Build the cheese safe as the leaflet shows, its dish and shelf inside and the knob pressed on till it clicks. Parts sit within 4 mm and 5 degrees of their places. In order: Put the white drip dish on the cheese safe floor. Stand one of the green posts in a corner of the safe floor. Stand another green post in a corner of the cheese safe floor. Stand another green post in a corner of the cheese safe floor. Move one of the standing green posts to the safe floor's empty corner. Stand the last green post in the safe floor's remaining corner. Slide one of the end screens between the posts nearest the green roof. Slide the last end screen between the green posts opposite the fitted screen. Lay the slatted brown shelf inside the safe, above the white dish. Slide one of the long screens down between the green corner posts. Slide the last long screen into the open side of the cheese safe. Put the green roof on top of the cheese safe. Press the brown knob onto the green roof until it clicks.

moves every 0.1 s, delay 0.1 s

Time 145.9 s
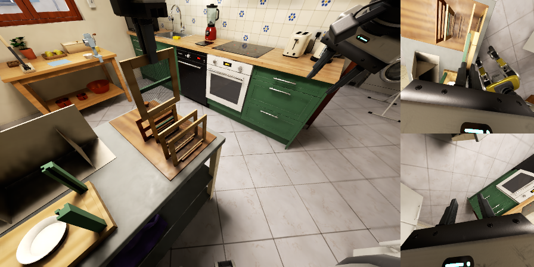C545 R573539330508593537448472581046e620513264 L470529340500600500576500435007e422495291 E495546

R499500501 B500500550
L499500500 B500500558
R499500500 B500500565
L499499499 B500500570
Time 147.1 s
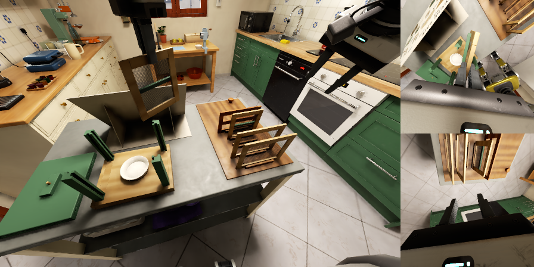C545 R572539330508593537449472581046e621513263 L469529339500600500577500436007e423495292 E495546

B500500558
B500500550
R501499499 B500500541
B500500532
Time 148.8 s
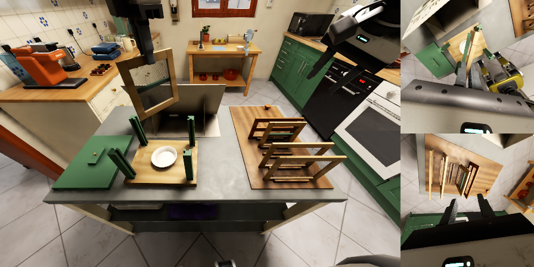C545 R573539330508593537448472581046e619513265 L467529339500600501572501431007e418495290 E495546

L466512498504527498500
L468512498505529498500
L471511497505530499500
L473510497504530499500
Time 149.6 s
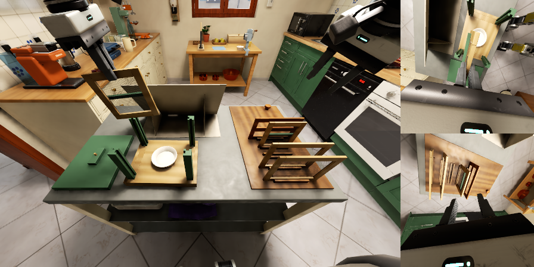C545 R573539330508593537448472581046e620513265 L442538338511599510498510401007e393508280 E495546

L482505497505530498500e486508488
L484505497504530498500
L486504497504530498500
L487503496504529497500
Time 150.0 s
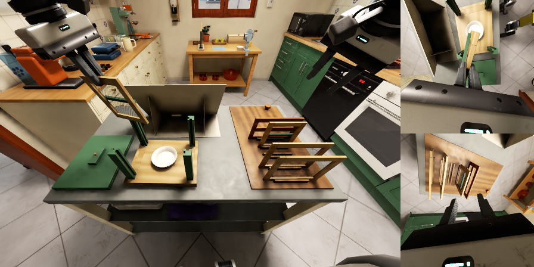C545 R573539330508593537449472581046e620514266 L434541337519598510455517412007e386512275 E495546

L488502496504529497500
L490502496505530497500
L492502497505530497500
L492501496504530497500
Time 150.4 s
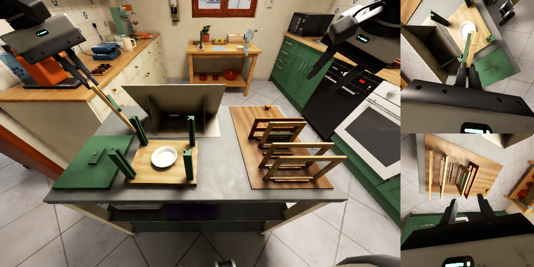C545 R573539330508593537448472581046e620513265 L429542335527596506423525441007e383516273 E495546

L492501496504529497500
L493502496505529497500
L494502497505526498500e500501501
L495502498504521498500
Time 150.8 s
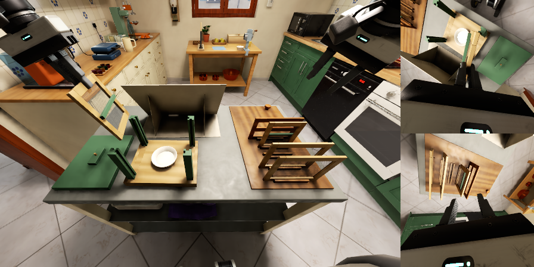C545 R573539330508593537448472581046e620513265 L426542333533595499407532481007e383519272 E495546

L497505498502513499500
L499509499
L500506500
hold
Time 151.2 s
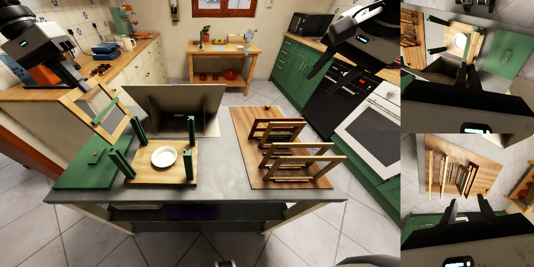C545 R573539330508593537448472581046e620514265 L424545333534594496406534502007e382520272 E495546

hold
L499502500
L499504500500500499500
L499505500
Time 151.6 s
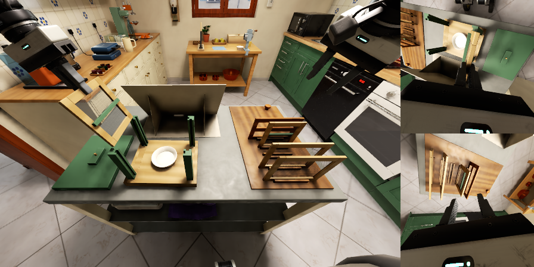C545 R573539330508593537448472581046e620514265 L424546333534594496406534502007e382521272 E495546

L498504499500499500500
L498503500500497500500
L498502500500497500500
L499501501500498500500
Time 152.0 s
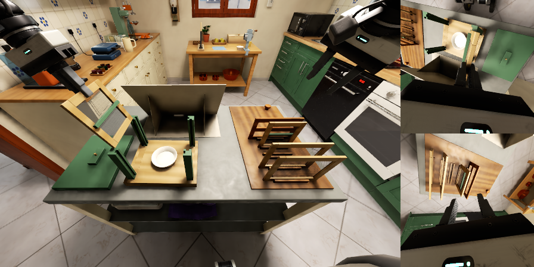C545 R573539330508593537448472581046e620514265 L423548333534594497406534499007e381522271 E495546

L500501501501499500500
L499501500502501500500
L498501499502502500500
L499501499502502500500
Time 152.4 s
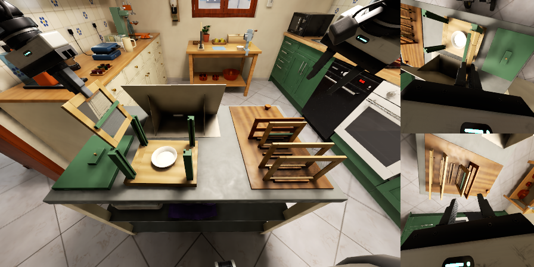C545 R573539330508593537448472581046e620513265 L423548333534594498406534499007e381522271 E495546

L501500499502502502500
L506499499501502506500
L512498499501501510500
L515497499500500513500
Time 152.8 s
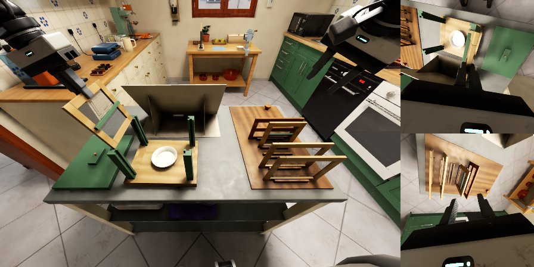C545 R573539330508593537448472581046e620514266 L424548332529596499404529503007e381522271 E495546

L517498499500500514500
L517499499500500513500
L516500499500500512500e513488512
L513502499500500510500e511488509
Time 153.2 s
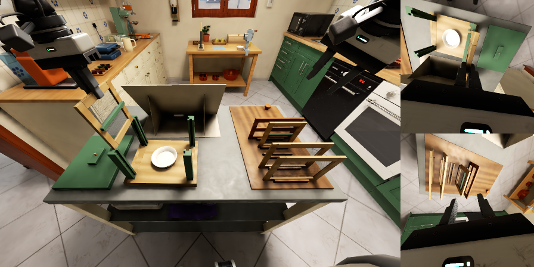C545 R573539330508593537448472581046e620513265 L431548332509600500400509503007e386518276 E495546

L509503499500500506500e507491505
L504502500500500503500
hold
hold
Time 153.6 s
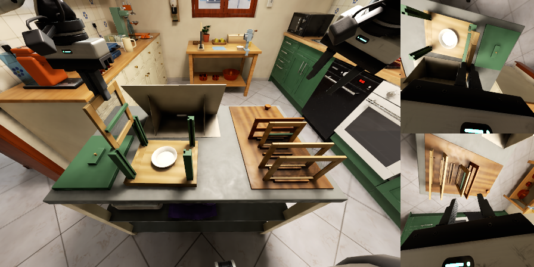C545 R573539330508593537448472581046e620513265 L435549332500600500400500503007e389514279 E495546

hold
L500504500
L500511500
L500520500
L500528500
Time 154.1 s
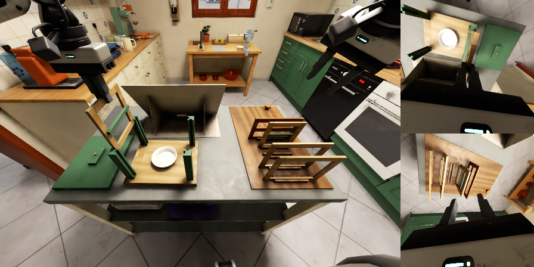C545 R573539330508593537448472581046e620514265 L435552332500600500400500503007e389515279 E495546

L500533500
L500534499
L499534500
L500534500
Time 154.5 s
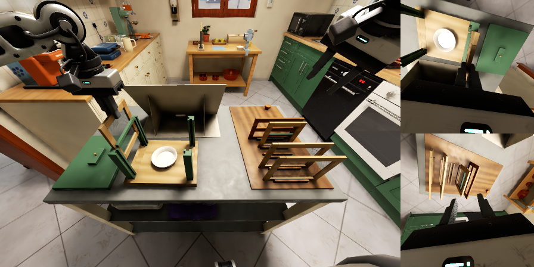C545 R573539330508593537448472581046e620514265 L435566332500600500400500503007e387521278 E495546

L500533500
L500532500
L500527500
L500521500
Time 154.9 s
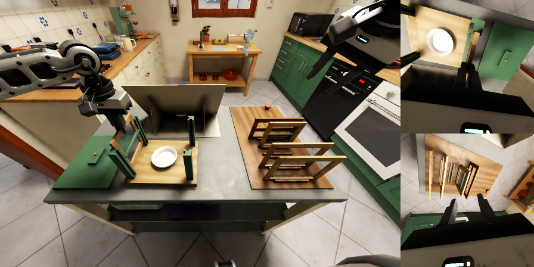C545 R573539330508593537448472581046e620514265 L435581332500600500400500503007e386527278 E495546

L499513500
L499508500
hold
L500501500
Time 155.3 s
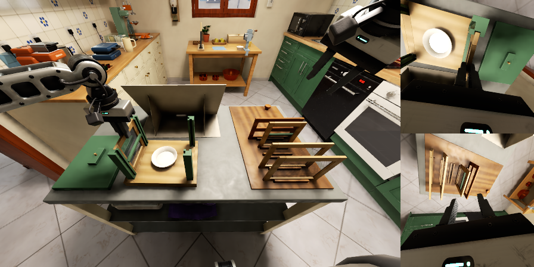C545 R573539330508593537448472581046e620514265 L434586332500600500400500503007e386530278 E495546

Re500501500 Le500496500
hold
hold
hold
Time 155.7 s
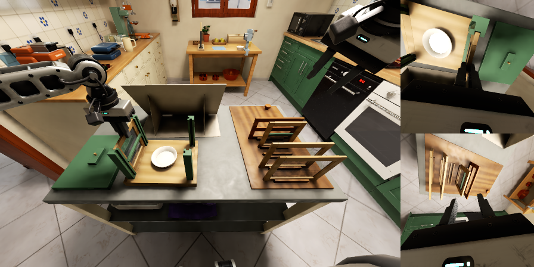C545 R573539330508593537448472581046e620513266 L434585332500600500400500503007e386528278 E495546

L500500500500500500521
hold
hold
hold
hold
